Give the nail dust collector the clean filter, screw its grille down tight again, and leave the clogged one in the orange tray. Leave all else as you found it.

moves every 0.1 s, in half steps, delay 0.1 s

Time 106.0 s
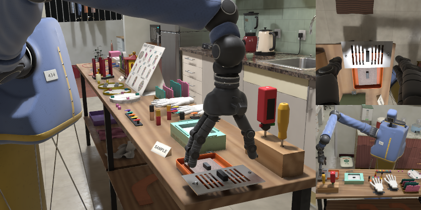C515 R535589460496600501403496476152t500411678i515588679m485588679e431475457

R497496503500504500500t500507500i500494500m500494500
R496496501500510500500t500513500i500488500m500489499
R496496499498516501500t500512500i500489500m500490499
R493496498498524501500t500510499i500490499m500491499
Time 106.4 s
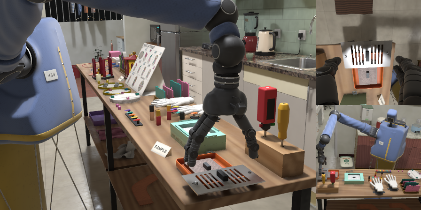C515 R535589460496600501402496481141t500417677i515581679m485581679e431476456

R493496498498532499500t500507500i500490500m500489500
R491498498498536499500t500506500i500489500m500488500
R491496498498538501500t500506500i500488500m500488500
R493496498498538501500t500507500i500489500m500489500e501510496
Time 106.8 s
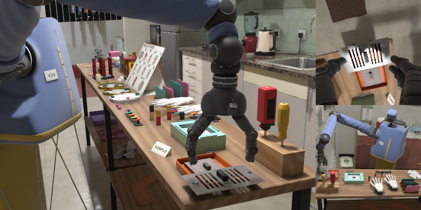C515 R533590459496600500400496504119t500426677i515568678m485568678e429478454

R493496498498538501500t500507500i500489500m500488500
R491496497498538501500t500508500i500489500m500488500
R491496497500538500500t500508500i500488500m500488500
R491498497498538501500t500509500i500488497m500488496
